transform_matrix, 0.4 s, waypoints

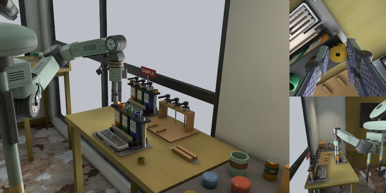R 576 -160 137, 0 1 -100, 77 63 0, 26. Camera -271 -987 545, 75 59 -32, 62 -78 2
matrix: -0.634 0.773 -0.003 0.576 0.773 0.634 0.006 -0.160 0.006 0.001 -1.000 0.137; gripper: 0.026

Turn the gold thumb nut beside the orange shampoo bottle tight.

matrix: -0.927 0.374 0.000 0.577 0.374 0.927 -0.002 -0.161 -0.001 -0.002 -1.000 0.138; gripper: 0.041
